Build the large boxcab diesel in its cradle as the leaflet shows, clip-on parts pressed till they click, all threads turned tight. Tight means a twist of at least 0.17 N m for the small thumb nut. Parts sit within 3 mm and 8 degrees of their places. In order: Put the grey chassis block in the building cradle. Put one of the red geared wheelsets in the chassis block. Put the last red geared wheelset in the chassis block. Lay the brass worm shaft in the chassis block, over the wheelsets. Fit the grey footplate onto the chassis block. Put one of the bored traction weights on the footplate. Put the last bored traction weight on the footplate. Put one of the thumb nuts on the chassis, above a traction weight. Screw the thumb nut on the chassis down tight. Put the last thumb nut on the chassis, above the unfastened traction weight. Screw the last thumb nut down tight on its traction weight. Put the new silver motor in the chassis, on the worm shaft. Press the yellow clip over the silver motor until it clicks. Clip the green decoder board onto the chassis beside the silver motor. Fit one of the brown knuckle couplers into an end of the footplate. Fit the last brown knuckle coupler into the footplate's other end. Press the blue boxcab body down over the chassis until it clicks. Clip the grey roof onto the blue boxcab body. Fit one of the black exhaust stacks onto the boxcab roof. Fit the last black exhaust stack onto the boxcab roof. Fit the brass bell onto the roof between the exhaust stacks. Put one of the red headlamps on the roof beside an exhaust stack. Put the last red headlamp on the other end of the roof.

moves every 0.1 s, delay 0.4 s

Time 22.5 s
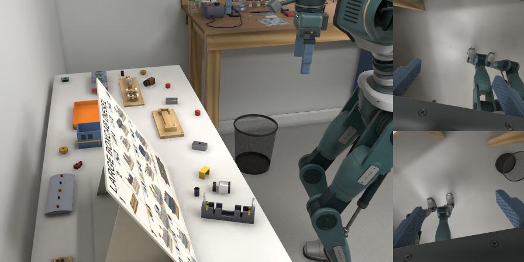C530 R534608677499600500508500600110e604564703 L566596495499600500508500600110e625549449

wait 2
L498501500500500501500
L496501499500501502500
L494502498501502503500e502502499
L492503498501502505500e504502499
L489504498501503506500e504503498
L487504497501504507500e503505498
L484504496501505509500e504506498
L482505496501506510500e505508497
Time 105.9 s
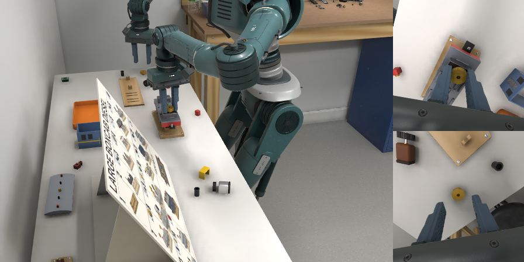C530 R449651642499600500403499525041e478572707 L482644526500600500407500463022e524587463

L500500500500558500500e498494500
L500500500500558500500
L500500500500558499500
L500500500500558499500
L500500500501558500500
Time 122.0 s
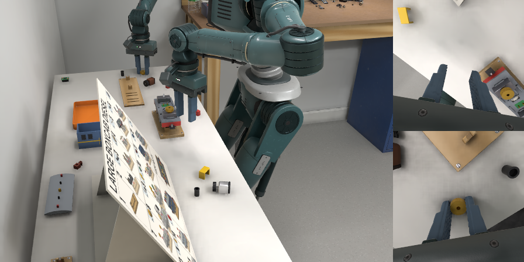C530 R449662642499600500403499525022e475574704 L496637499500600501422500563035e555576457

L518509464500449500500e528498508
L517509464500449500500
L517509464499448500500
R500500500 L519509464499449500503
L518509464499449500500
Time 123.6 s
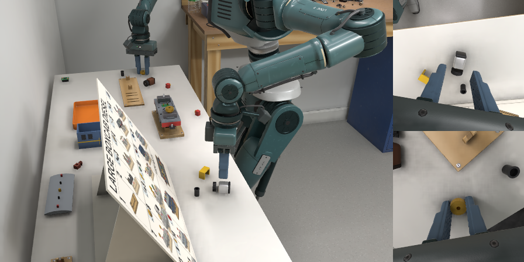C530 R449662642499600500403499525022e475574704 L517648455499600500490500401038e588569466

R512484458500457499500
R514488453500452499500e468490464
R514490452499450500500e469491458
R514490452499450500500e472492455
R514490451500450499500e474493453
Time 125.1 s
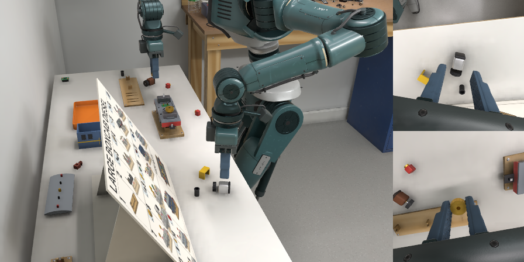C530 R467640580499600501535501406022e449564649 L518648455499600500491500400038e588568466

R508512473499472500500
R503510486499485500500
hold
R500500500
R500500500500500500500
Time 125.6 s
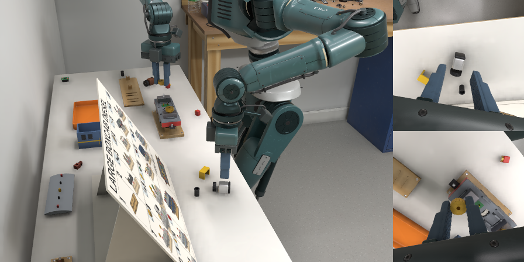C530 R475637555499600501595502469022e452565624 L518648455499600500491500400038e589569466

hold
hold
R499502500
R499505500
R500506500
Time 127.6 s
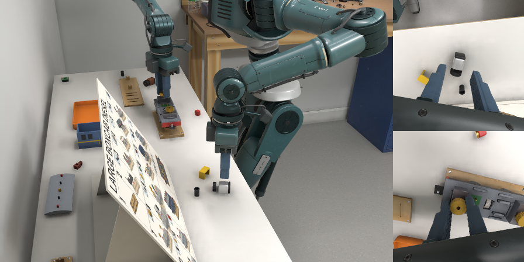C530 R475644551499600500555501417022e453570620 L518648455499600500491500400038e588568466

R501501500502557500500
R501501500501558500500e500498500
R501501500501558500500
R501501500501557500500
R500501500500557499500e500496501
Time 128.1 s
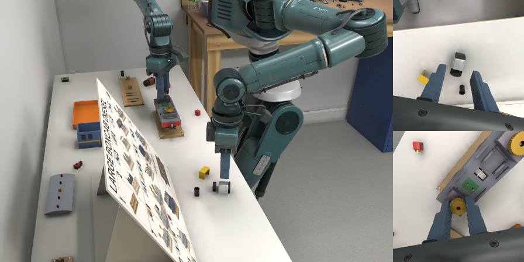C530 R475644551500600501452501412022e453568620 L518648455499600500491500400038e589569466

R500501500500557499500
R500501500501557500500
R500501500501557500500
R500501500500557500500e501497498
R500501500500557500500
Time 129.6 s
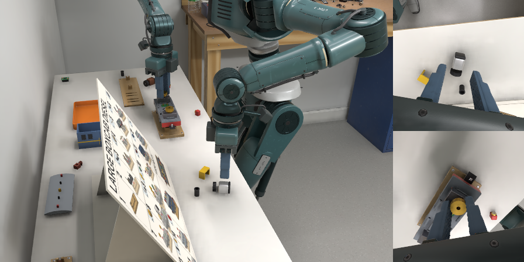C530 R475644551499600499558502581022e454563619 L518648455499600500491500400038e589569466

hold
R500501500500499500510
R500501500500499500508
hold
hold
R500499500500496500500
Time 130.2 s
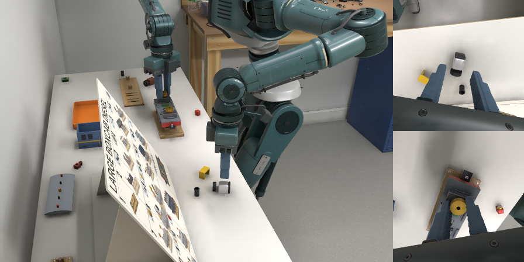C530 R476644551499600499566502575022e454562619 L518648455499600500491500400038e589569466

R500500500500476500500
R500500500500454499500
R499500500500444499500e499504501
R500500500499442500500
R501500500499441500500
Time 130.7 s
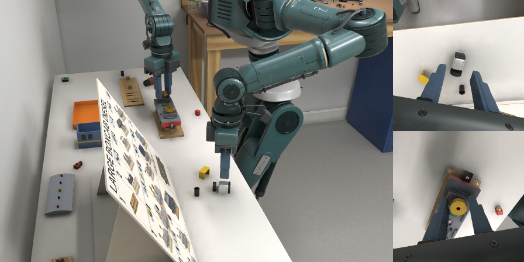C530 R476644551499600499560502580030e454562619 L518648455499600500491500400038e589569466

R500500500500441500500e499503502
R500500500500442500500
R500500500499442500500
R500500500499442500500e499503502
R500500500500442500500
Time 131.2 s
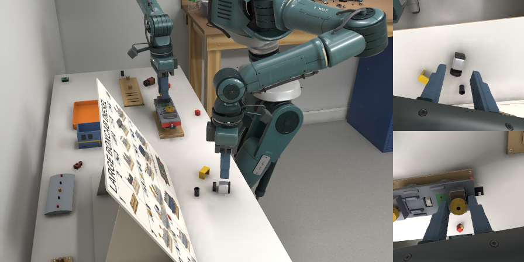C530 R476644551501600499459501591030e453565620 L518648455499600500491500400038e589568466

R500500500500442500500
R500500500500442499500e500501500
R500500500500441500500
R500500500499442500500
R500500500499442500500e500503499
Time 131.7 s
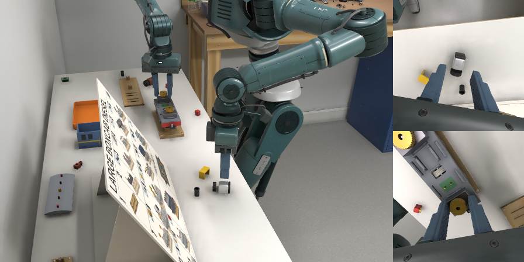C530 R476644551501600500400501504030e453567620 L518648455499600500491500400038e589569466

R499500500499442500500
R500500500500442500500e500500500
R500500500500442500500
R500499500500442500500e500500500
R500500500499442499500
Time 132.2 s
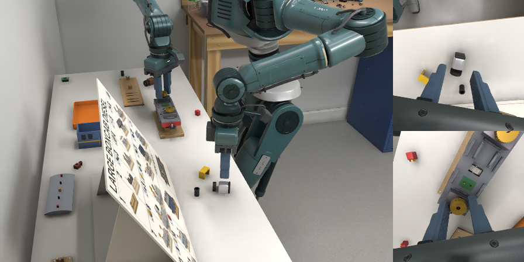C530 R475644551500600501453501412030e453569620 L518648455499600500491500400038e589568466

R500500500499442499500e500500500
R500500500500442500500
R500500500499442500500
R500500500499446499469e499500503
R499500500500466500500
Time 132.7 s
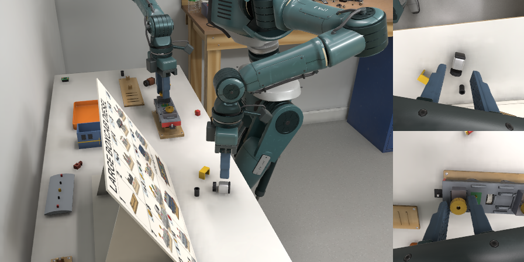C530 R475644551500600501558501419030e453569620 L518648455499600500491500400038e588568466

R500500500
hold
R500500500500504500500
R500500500500525500500
R500500500500547500500
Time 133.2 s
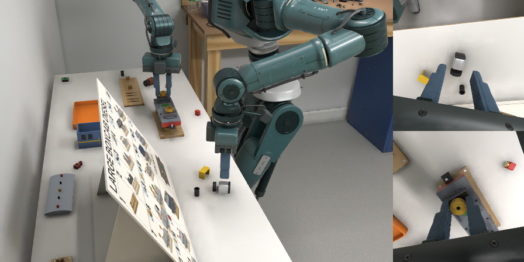C530 R475644551499600500600501491023e453569620 L518648455499600500491500400038e589569466

R500500500500556500500e500500500
R500500500501558500500
R500500500501558500500e501496498
R500500500501558500500
R500500500501559501500
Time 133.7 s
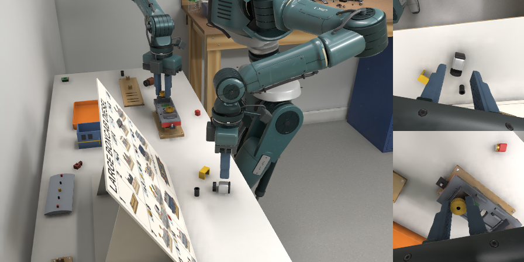C530 R475644551499600500584501446022e453570620 L518648455499600500491500400038e589569466

R500500500501559501500
R500500500501558500500e501497498
R500500500501558500500
R500500500501558500500
R500500500501558500500e500498500
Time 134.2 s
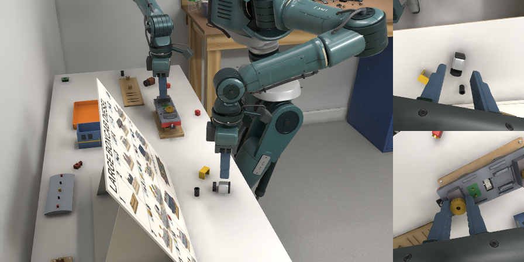C530 R475644551500600501488501401022e453569620 L518648455499600500491500400038e589568466

R500500500501558500500
R501500500501558500500e500495501
R500500500501558500500
R500500500501558500500
R500500500500559500500e500496501
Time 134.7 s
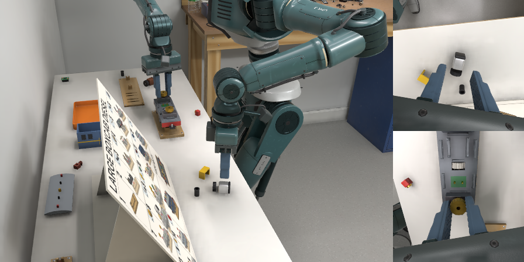C530 R475644551501600500406501466022e453568620 L518648455499600500491500400038e589569466

R500500500500558500500
R500500500501558500500e501494499
R500500500501558500500
R500500500501558500500
R500500500501559500500e501494499
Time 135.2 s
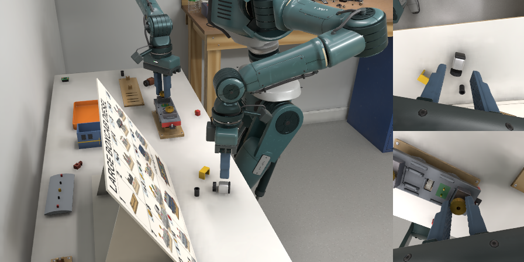C530 R475644551501600499428501570022e453566620 L518648455499600500491500400038e589569466

R500500500501558500500
R500500500501554501500
R500500500501534501500
hold
hold
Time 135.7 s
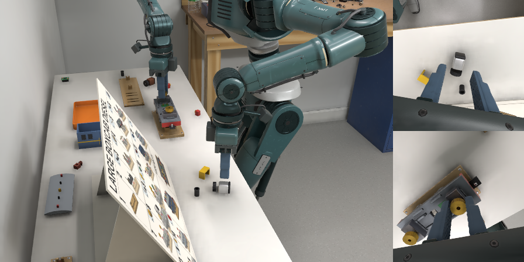C530 R475644551500600499531501595022e454563619 L518648455499600500491500400038e589568466

hold
R500500500500500500510
R500500500500500500509
hold
hold
R500500500500487500500
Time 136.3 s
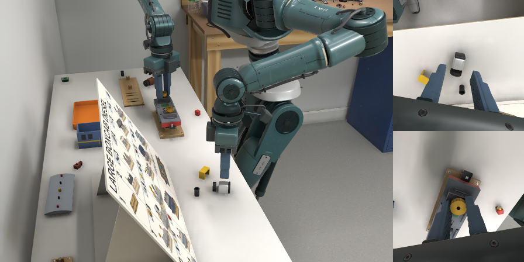C530 R475644551499600499566501575022e454562619 L518648455499600500491500400038e588568466

R500500500499463500500e500501500
R500500500499447499500
R500500500500443499500
R500500500500442500500e499504501
R500500500499442500500
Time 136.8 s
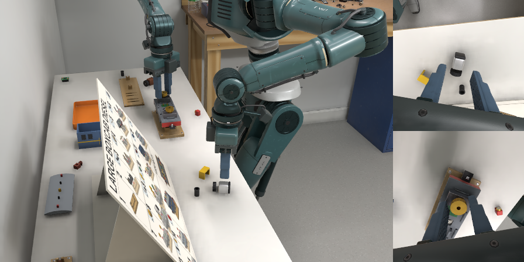C530 R475644551499600499560501580031e454563619 L518648455499600500491500400038e588568466

R501500500499442500500
R500500500500442500500e500504499
R500500500500442500500
R500500500500442500500e500501500
R500500500499442500500
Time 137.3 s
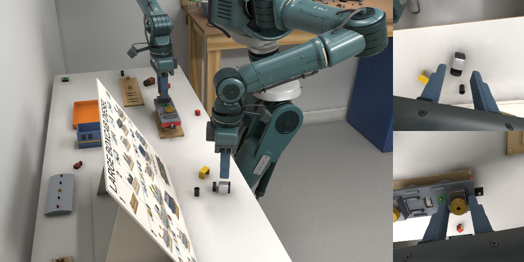C530 R475644551501600499459501591031e453565620 L518648455499600500491500400038e588568466

R500500500499441499500
R500500501500441499500e500501500
R500500501500442500500
R500500500499442500500
R500500500499442500500e500503499
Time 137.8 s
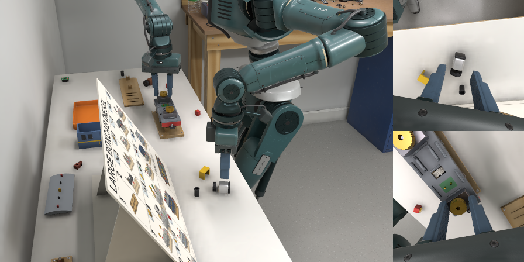C530 R475644551501600500400501504031e453567620 L518648455499600500491500400038e589569466

R499500500499442500500
R500501500499442500500e500500500
R500500500499442500500
R500499500500442500500
R500500500500442500500e500500500
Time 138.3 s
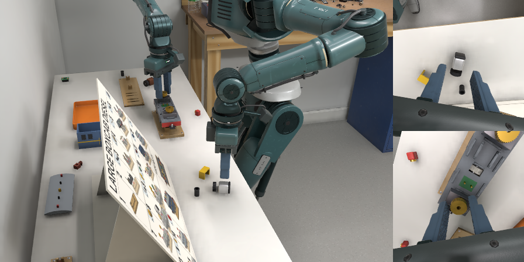C530 R475644552501600501453501412031e453569620 L518648455499600500491500400038e589568466

R500501499499442500500
R500500500499442500500
R500500500500442500500e500499500
R500500500500455500469
R500500500500478500500
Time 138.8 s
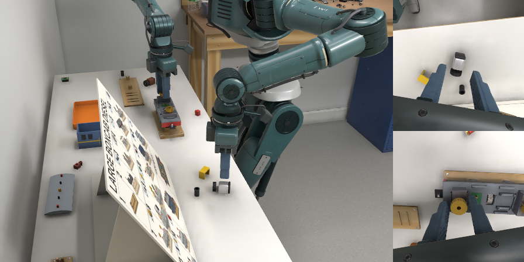C530 R475644552499600501558501419031e453569620 L518648455499600500491500400038e588568466

hold
hold
R500500500500514500500
R500500500500537500500
R500500500500553500500e501498498
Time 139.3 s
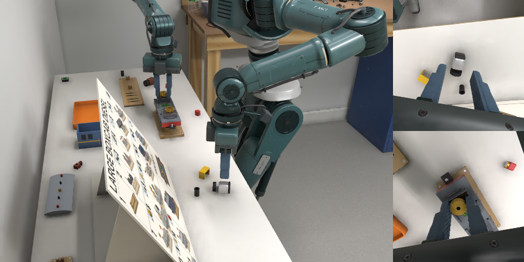C530 R475644551498600500600502491023e453570620 L518648455499600500491500400038e588568466

R500500500501558500500
R500500500501558500500
R500500500501558500500e500497500
R500500500501558501500
R500500500501558501500
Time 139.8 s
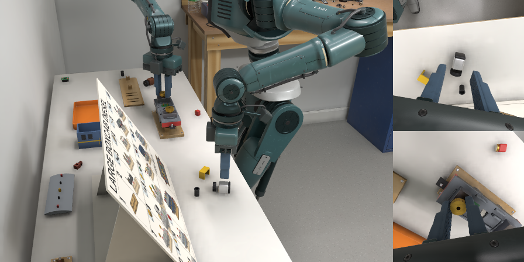C530 R475644551499600500584501446022e453570620 L518648455499600500491500400038e589569466

R500500500501558500500e500500500
R500500500502558500500
R500500500502558500500e501496498
R501500500501558500500
R500500500501559500500
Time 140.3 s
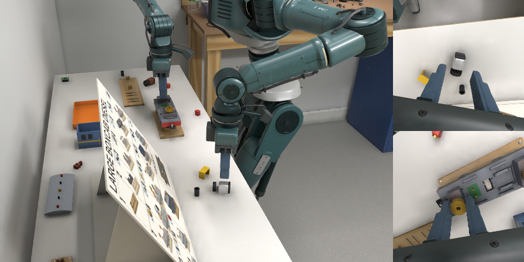C530 R475644551500600500489500401022e453569620 L518648455499600500491500400038e588568466

R500500500501559500500e500495501
R500500500501558500500
R500500500501558500500
R500500500501558500500e500496501
R500500500500558500500
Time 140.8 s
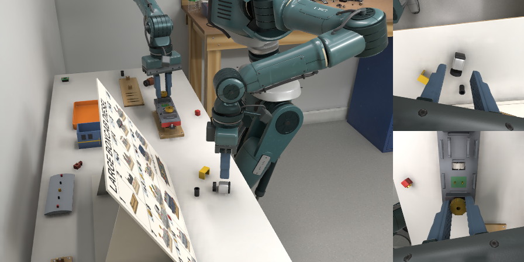C530 R476644551501600500406501466022e453568620 L518648455499600500491500400038e589569466

R500500500500558500500
R500500500501558500500e501494499
R500500500500558500500
R500500500500559500500
R500500500501558500500
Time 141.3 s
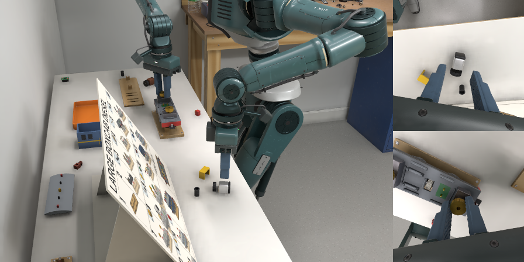C530 R476644551501600499428501569022e453566620 L518648455499600500491500400038e589568466

R500500500500558500500e502494497
R500500500500545500500
R499500500500521500500
R499500500500506500500
hold
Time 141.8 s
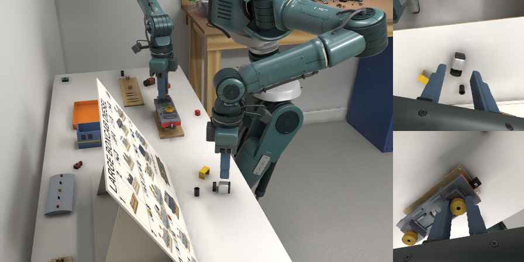C530 R475644551500600499530501595022e454564619 L518648455499600500491500400038e589569466

hold
R500500500500499500510
R500500500500499500509
hold
hold
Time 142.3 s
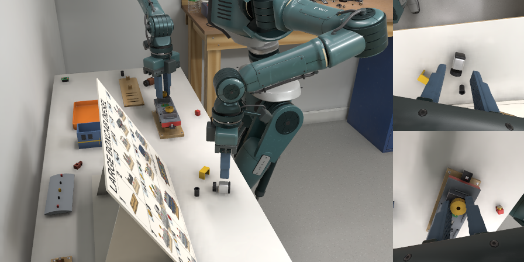C530 R475644551500600499567501575022e454563619 L518648455499600500491500400038e589569466

R500500500500487500500
R500500500500463500500
R500500500499447500500e499503501
R500500500499443500500
R501500500500442500500
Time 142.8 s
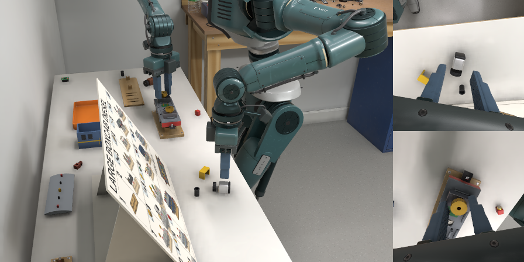C530 R475644551499600499566501575031e454563619 L518648455499600500491500400038e589569466

R501500500500442500500e499504502
R500500500499442500500
R500500500499442499500e499503502
R500500500500442499500
R500500500500442500500
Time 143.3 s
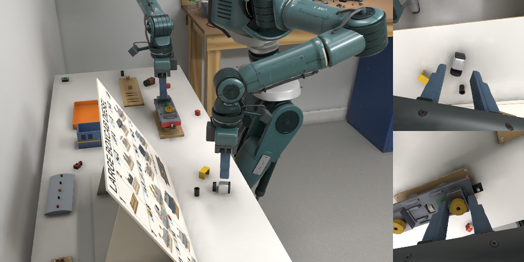C530 R476644551500600499480501598031e453565620 L518648455499600500491500400038e588568466

R500500500499442500500e500502500
R500500500499442500500
R500500500500441500500
R500500500500442500500e500500500
R499500500499442500500
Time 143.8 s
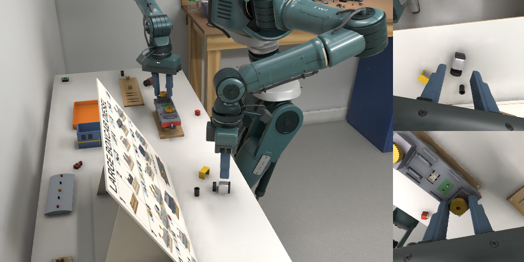C530 R476644551502600500403501526031e453568620 L518648455499600500491500400038e589568466

R500500500499442500500
R500500500500442500500e500500500
R500500500500442500500
R500500500499442500500
R500500500499442499500e500500500
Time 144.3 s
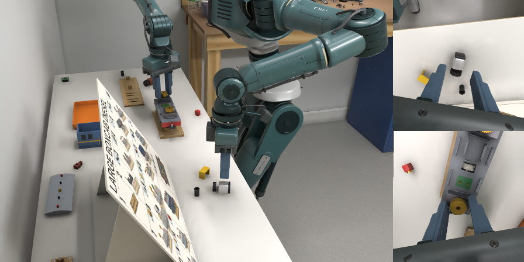C530 R475644551501600501435501424031e453568620 L518648455499600500491500400038e589569466

R500500500500442500500
R500500500499442500500
R500500500499441499500e500501500
R499500500500442500500
R500500500500455500469
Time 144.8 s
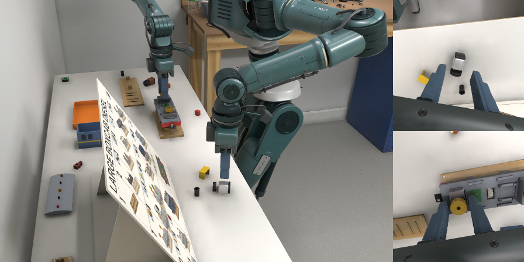C530 R475644552500600501539501408031e453569620 L518648455499600500491500400038e589568466

R501500500500478500500
hold
hold
hold
hold
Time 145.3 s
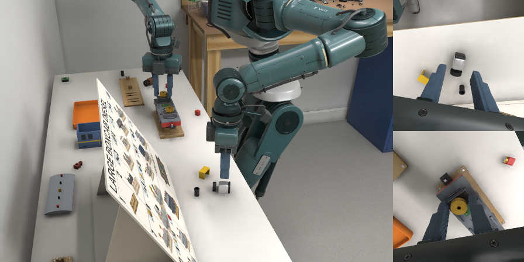C530 R475644551499600500599501486029e453570620 L518648455499600501491500400038e589569466

R500500500500514500500
R500500500500537500500e500498500
R500500500500553500500
R500500500501558500500
R500500500501558500500e501497498
R500500500501558501500
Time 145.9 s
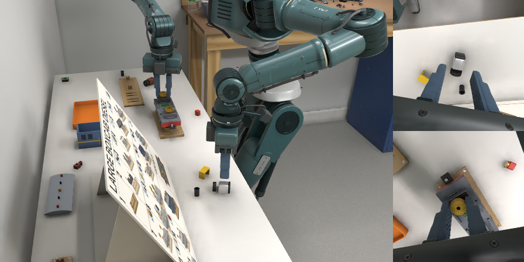C530 R475644551499600500598501482022e453570620 L518648455499600500491500400038e589569466

R500500500501558501500
R500500500501558500500
R500500500501558500500e500498500
R500500500502558501500
R500500500502558500500e501496498
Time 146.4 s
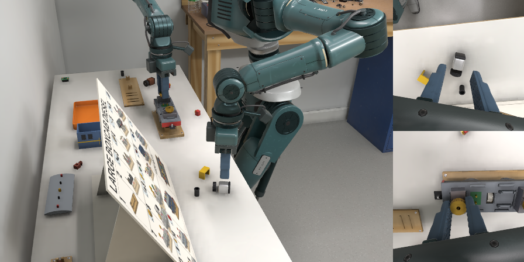C530 R476644551500600501532501405022e453569620 L518648455499600501491500400038e589569466

R500500500501558500500
R500500500501558500500
R500500500501558500500e500496501
R500500500501559500500
R500500500501558500500
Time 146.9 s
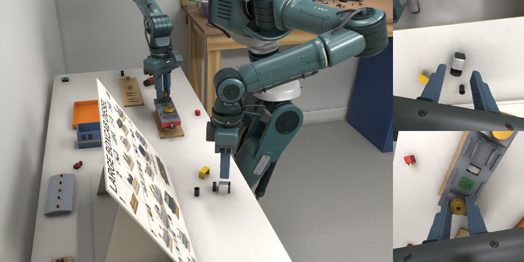C530 R475644551501600501430501429022e453568620 L518648455499600500491500400038e589568466

R500500500500558500500
R500500500500558500500e500495501
R500500500500558500500
R500500500501559500500
R500500500501558500500e501494499
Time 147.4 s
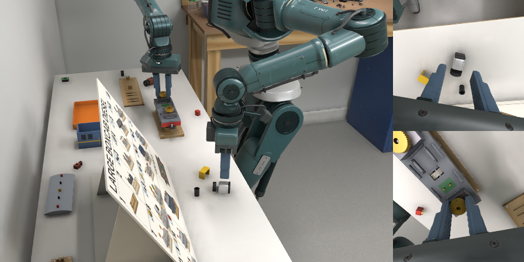C530 R475644551501600500405501532022e453567620 L518648455499600501491500400038e589569466

R500500500500558500500
R500500500501558501500
R500500500501558500500e501495499
R500500500500545500500
R500500500500522500500
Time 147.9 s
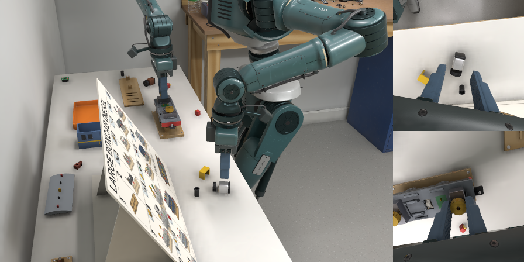C530 R475644551501600499487501599022e454565620 L518648455499600500491500400038e589569466

hold
hold
R499500500500500500510
R499500500500500500509
R500500500
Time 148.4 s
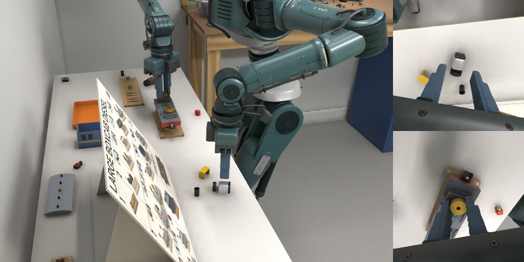C530 R476644551499600499566501575022e454563619 L518648455499600500491500400038e589569466

hold
R501500500500496500500
R500500500500475500500
R500500500499453500500e499502502
R500500500499444500500
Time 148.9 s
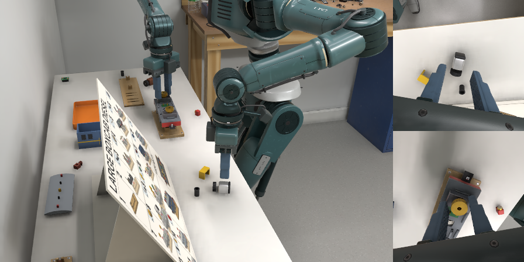C530 R475644551499600499566501575031e454563619 L518648455499600500491500400038e589569466

R500500500500442500500
R500500500500442500500e499503502
R500500500499442500500
R501500500500442500500
R500500500500442500500e500504499
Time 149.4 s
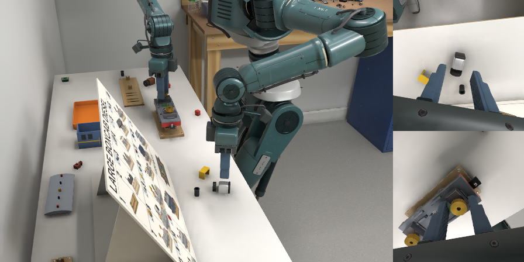C530 R475644551500600499513502599031e454564620 L518648455499600500491500400038e589568466

R500500500500442499500
R500500500500442499500e500501500
R500500500499442500500
R500500500499442500500
R500500500499442500500e500503499
